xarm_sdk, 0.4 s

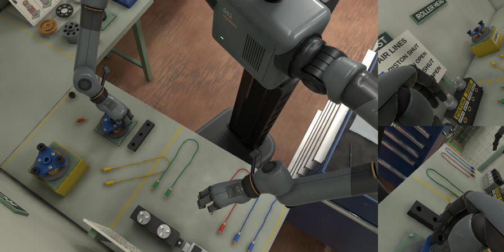R 489 -202 946, 0 -1 -100, -27 96 -1, 19, tips 16 29 123, 25 65 124, 6 64 124, -13 42 57. L 448 261 1070, 37 -9 -93, -84 39 -37, 36, tips 17 -21 124, 26 -73 125, 6 -73 125, -13 -40 67. Camera 597 357 2023, -24 -32 -92, -78 62 -1
right.set_servo_cartesian([488.7, -202.2, 946.0, -179.6, -0.2, -164.5])
right.set_gripper_position(170)
right.move_thumb(16.0, 28.8, 123.2)
right.move_index(25.1, 64.6, 123.9)
right.move_middle(5.6, 64.4, 124.1)
right.move_ring(-13.5, 42.1, 56.8)
left.set_servo_cartesian([448.5, 260.7, 1070.4, -158.2, 4.0, -113.6])
left.set_gripper_position(316)
left.move_thumb(16.9, -21.0, 123.8)
left.move_index(25.9, -73.3, 125.1)
left.move_middle(5.6, -73.1, 124.9)
left.move_ring(-13.1, -40.0, 66.5)

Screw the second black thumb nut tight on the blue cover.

right.set_servo_cartesian([489.2, -199.6, 945.9, -180.2, -0.1, -213.4])
right.set_gripper_position(39)
right.move_thumb(18.4, 46.5, 117.9)
right.move_index(24.2, 57.5, 121.9)
right.move_middle(5.6, 56.2, 121.0)
right.move_ring(-13.3, 41.8, 57.1)
left.set_servo_cartesian([448.5, 261.4, 1070.3, -158.2, 4.0, -113.5])
left.set_gripper_position(311)
left.move_thumb(17.1, -21.1, 123.8)
left.move_index(25.8, -72.8, 124.6)
left.move_middle(5.6, -72.7, 124.4)
left.move_ring(-13.2, -40.0, 66.7)
